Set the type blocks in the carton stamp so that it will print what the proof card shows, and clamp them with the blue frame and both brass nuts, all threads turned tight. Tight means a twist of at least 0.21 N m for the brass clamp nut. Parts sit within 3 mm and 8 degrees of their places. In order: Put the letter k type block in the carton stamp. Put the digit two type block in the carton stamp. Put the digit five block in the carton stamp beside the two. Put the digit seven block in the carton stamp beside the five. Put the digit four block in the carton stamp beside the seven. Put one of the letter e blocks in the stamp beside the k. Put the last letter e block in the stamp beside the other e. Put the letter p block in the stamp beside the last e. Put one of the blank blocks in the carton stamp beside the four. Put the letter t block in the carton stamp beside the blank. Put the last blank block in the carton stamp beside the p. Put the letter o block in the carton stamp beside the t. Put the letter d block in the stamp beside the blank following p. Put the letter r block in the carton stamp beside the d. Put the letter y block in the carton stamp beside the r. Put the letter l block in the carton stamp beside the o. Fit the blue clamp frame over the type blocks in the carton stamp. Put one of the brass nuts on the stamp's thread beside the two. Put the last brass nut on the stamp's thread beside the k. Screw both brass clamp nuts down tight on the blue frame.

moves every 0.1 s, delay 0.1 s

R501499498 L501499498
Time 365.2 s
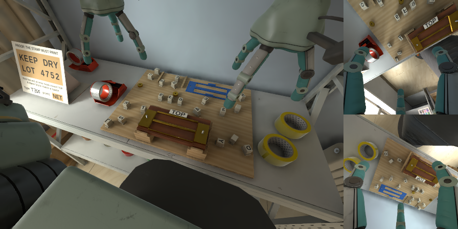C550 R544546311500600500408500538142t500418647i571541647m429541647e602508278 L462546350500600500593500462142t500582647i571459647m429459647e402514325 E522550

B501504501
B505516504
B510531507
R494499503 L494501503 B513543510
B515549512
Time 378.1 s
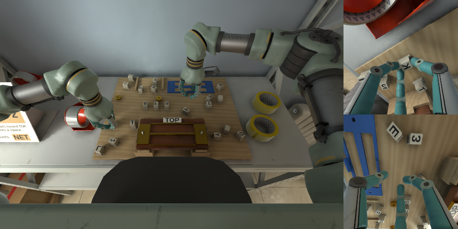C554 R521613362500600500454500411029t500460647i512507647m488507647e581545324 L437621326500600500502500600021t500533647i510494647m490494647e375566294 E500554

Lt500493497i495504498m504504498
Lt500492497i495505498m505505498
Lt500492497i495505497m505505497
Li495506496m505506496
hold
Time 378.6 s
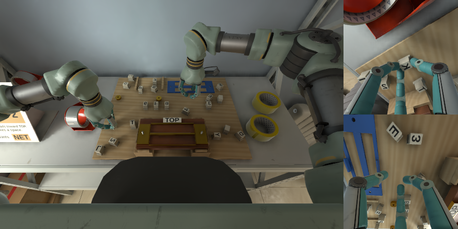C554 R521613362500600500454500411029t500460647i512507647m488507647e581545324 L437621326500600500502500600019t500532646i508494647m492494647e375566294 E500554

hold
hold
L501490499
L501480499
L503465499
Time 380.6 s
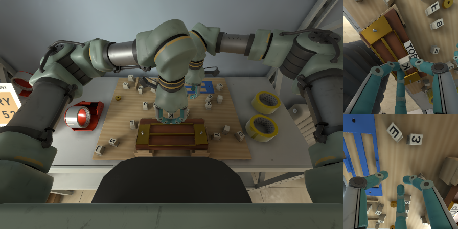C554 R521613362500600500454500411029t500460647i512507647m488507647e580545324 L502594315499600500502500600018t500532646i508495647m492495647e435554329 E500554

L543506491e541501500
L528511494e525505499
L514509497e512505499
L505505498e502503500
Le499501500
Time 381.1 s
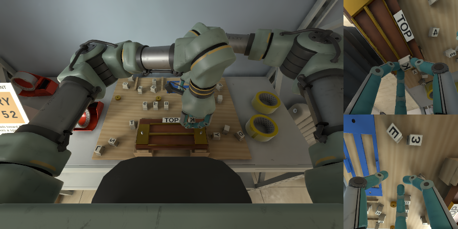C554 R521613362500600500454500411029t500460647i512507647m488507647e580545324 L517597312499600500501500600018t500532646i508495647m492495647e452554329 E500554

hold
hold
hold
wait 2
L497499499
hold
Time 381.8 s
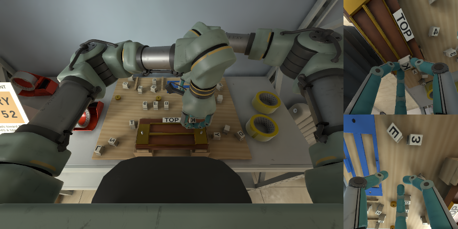C554 R521612362500600500454500411029t500460647i512507647m488507647e580545324 L518596312500600500501500600018t500532646i508495647m492495647e452553329 E500554

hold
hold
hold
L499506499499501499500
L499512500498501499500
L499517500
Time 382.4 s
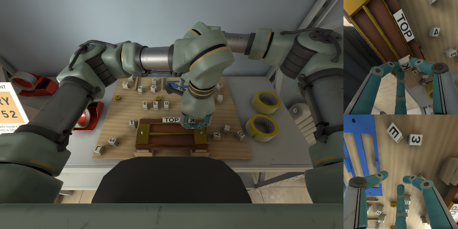C554 R521612362500600500454500411029t500460647i512507647m488507647e580545324 L517597312500600499501501600018t500532646i508495647m492495647e452554329 E500554

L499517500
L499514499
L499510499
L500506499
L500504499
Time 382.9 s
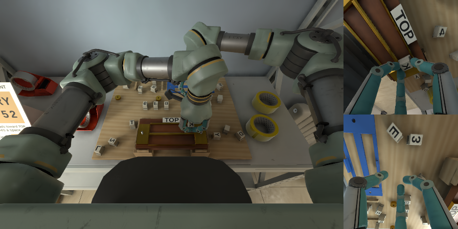C554 R521612362500600500454500411029t500460647i512507647m488507647e580545324 L517604313500600498502502600018t500532646i508495647m492495647e451559329 E500554

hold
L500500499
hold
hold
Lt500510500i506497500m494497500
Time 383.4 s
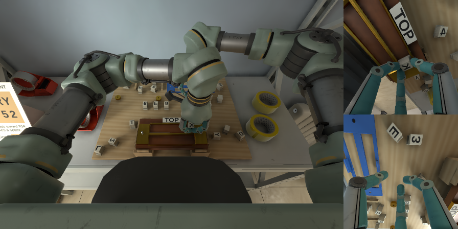C554 R521612362500600500454500411029t500460647i512507647m488507647e580545324 L517605313500600498502502600018t500532646i508495647m492495647e451560329 E500554

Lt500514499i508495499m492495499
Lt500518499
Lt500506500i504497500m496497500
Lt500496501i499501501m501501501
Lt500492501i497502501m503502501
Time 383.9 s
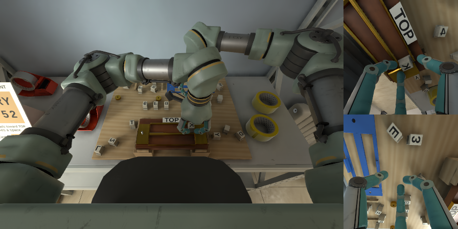C554 R521612362500600500454500411029t500460647i512507647m488507647e580545324 L517605313500600498502502600039t500548646i515491646m485491646e451560329 E500554

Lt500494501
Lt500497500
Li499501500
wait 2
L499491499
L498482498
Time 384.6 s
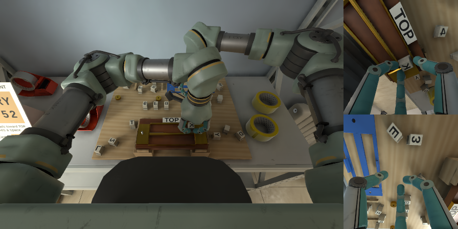C554 R521612362500600500454500411029t500460647i512507647m488507647e580545324 L517605313500600498502502600029t500540646i512493647m488493647e451560329 E500554

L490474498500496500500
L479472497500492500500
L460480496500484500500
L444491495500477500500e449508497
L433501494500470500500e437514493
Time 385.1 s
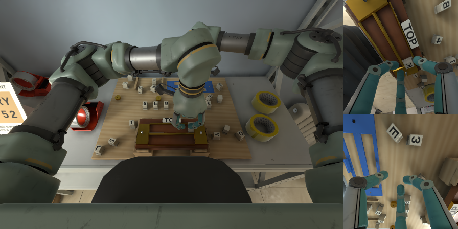C554 R521612362499600500454500411029t500460647i512507647m488507647e580545324 L509596312501600498491502600029t500540646i512493647m488493647e446555329 E500554

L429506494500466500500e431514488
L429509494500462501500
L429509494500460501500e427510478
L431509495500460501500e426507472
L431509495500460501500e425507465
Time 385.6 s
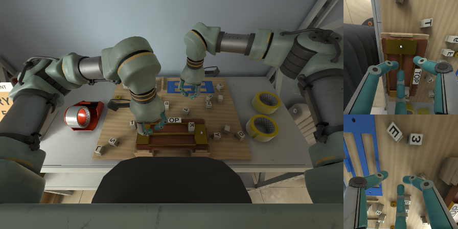C554 R521612362500600500454500411029t500460647i512507647m488507647e581545324 L481599311501600499443501582029t500540646i512493647m488493647e418561325 E500554

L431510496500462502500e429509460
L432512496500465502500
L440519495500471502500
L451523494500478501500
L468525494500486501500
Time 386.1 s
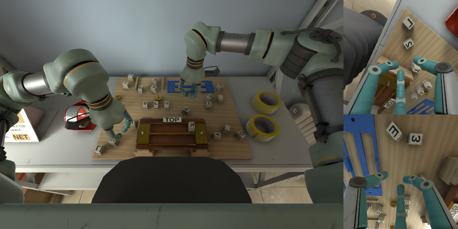C554 R521612362500600500454500411029t500460647i512507647m488507647e581545324 L453605310500600500410500544029t500540646i512493647m488493647e389564308 E500554

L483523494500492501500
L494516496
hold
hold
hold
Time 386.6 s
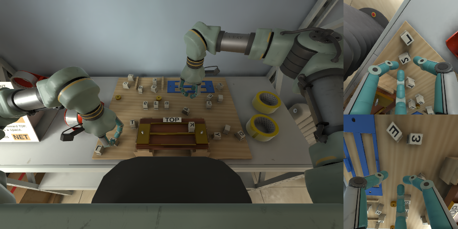C554 R521612362500600500454500411029t500460647i512507647m488507647e581545324 L447613308500600499406500534029t500540646i512493647m488493647e380570299 E500554

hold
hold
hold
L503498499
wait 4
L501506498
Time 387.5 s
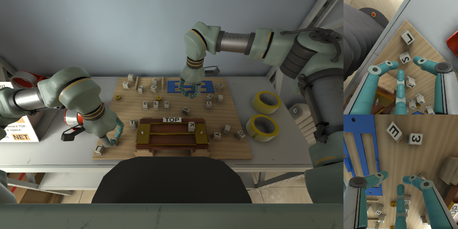C554 R521612362500600500454500411029t500460647i512507647m488507647e581545324 L447613308499600499406500534029t500540646i512493647m488493647e380570299 E500554

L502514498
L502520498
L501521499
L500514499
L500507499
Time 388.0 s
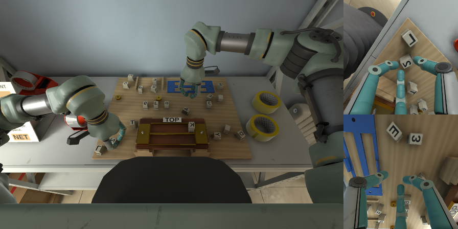C554 R521612362500600500454500411029t500460647i512507647m488507647e581545324 L448619308499600499406500535029t500540646i512493647m488493647e380573298 E500554

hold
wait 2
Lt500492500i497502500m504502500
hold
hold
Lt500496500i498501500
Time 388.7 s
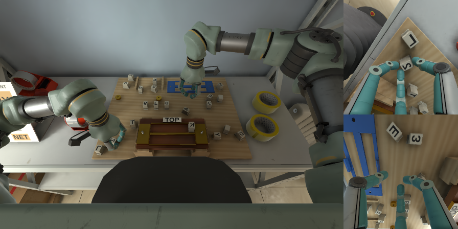C554 R521612362500600500454500411029t500460647i512507647m488507647e581545324 L447620308499600499406500534023t500535647i510494647m490494647e380574297 E500554

Lt500495499i496502499m502502499
Lt500493499i495503498m503503499
Lt500493499i495504498m504504499
Lt500492498i495505497m504505498
Li495506497m505506497
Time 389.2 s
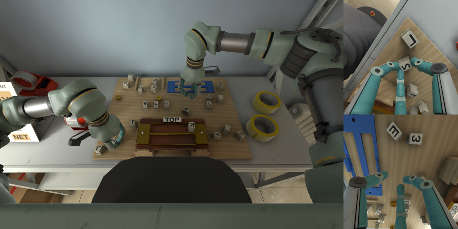C554 R521612362500600500454500411029t500460647i512507647m488507647e581545324 L447620308499600500406500534019t500532647i508494647m491494648e380574297 E500554

Lt500492497i496507496m505506496
hold
hold
hold
hold
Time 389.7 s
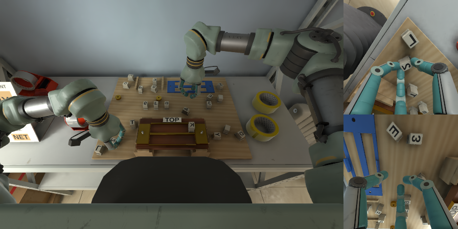C554 R521612362500600500454500411029t500460647i512507647m488507647e581545324 L447620308499600500406500534018t500533647i508495647m492495647e380574297 E500554

R508498502500497500500 L501490500
R517498507500493500500 L502481502500501500500
R531497513500485500500 L510469503500509500500
R543496518500477500500 L519462502500518500500
R554495523500468500500 L531461498500531500500
R560495526500460500500 L539464495500540500500
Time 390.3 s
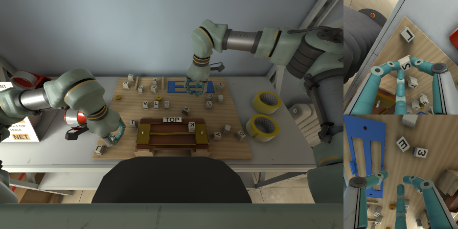C554 R529612365500600500467500406029t500460647i512507647m488507647e585543323 L450613309500600500409500542018t500533647i509495647m492495647e383569302 E500554

R564495528500455500500 L543469492500546500500
R565495529501454500500 L543472490500547500500
R561495527501459500500 L543474488500548500500
R553496523501466500500 L543475487500547500500
R539501517501477500500 L543478487500544500500
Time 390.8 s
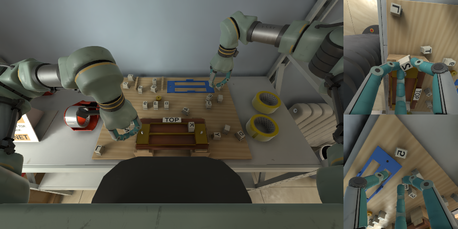C554 R554610377500600500525500403029t500460647i512507647m488507647e593540318 L466600306499600500451500587018t500533647i509495647m492495647e400558317 E500554

R524507510500486500500 L542483487500538500500
R511508504 L534494489500527500500
L523504491499516499500
L511507494500507499500
R498499498
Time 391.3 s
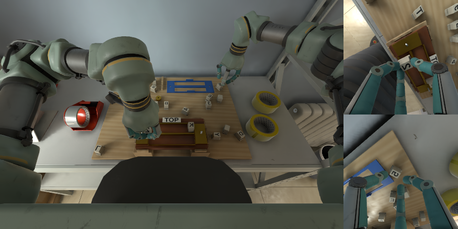C554 R565612382499600499546500411029t500460647i512507647m488507647e594542318 L481595302499600500499500600018t500533647i509495647m492495647e418551326 E500554

L500501498
hold
hold
hold
hold
L498499499
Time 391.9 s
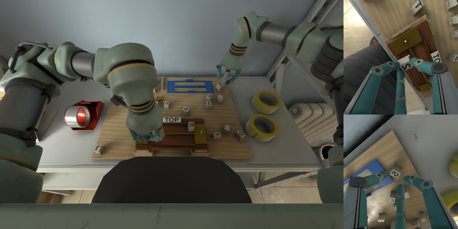C554 R565613382500600500546500411029t500460647i512507647m488507647e594542318 L483596301500600500501500600018t500533647i509495647m492495647e420552326 E500554

R498498498
hold
R498498499
hold
L499499499
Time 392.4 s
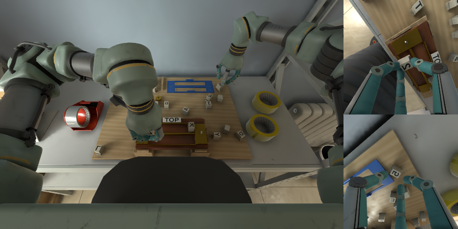C554 R565613382500600500546500411029t500460647i512507647m488507647e594542318 L483596301500600500501500600018t500533647i509495647m492495647e420552326 E500554

hold
R499500498 L499501499
R500506497 L499506498
R500513497 L499513498501500499500
R501519498 L499517499
R500520499 L499517499
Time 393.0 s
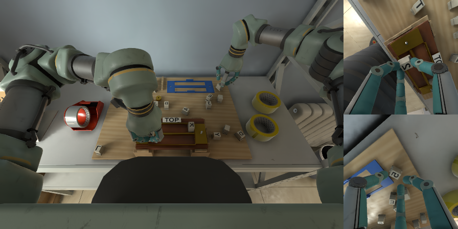C554 R565615382500600499546500411029t500460647i512507647m488507647e594543318 L482599301500600501501499600018t500533647i509495647m492495647e419553326 E500554

R499514499 L499514499
L499510499
R499500499 L499507499
L499504499
hold
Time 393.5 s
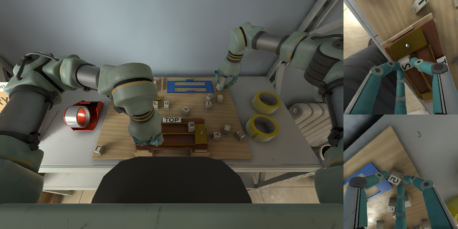C554 R565620382500600499546500411029t500460647i512507647m488507647e594546319 L482604301500600501501499600018t500533647i509495647m492495647e418557325 E500554

L499500499
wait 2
Lt500509500i506497500m494497500
Lt500514500i508496500m492495500
Lt500518499i508496499m492495499
Lt500507500i504497500m496497500
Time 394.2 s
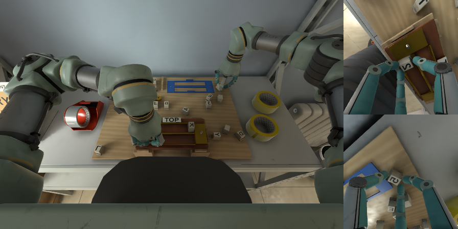C554 R565620382500600499546500411029t500460647i512507647m488507647e594546319 L482605302501600501501499600031t500542647i513493646m487493646e418558325 E500554

Lt500497500i499500500m501501500
Lt500492500i497501501m503502501
Lt500493500
Li497501500
Li498501500
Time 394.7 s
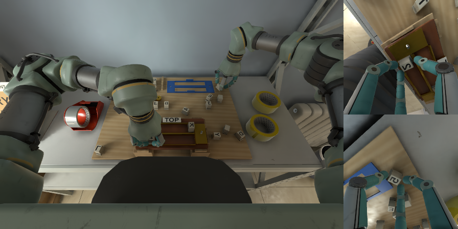C554 R565620382500600500546500411029t500460647i512507647m488507647e594546319 L482605302501600501501499600031t500541646i513493647m487493647e418558325 E500554

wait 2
Rt500508500i496498500m504498500
hold
Ri497498500m503498500
Rt500504500
Rt500505499i498498499m502498499
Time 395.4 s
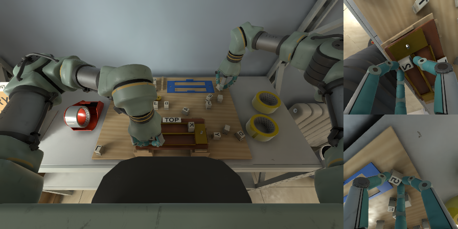C554 R565620382500600500546500411021t500467647i509506647m491506647e594546319 L482605302501600501501499600028t500540646i512493646m488493647e418558325 E500554

Rt500506499i497497499m503497499
Rt500507498i496496498m504496498
Rt500508498i496495498
Ri496495497m504495497
Rt500509497i496494496m504495496
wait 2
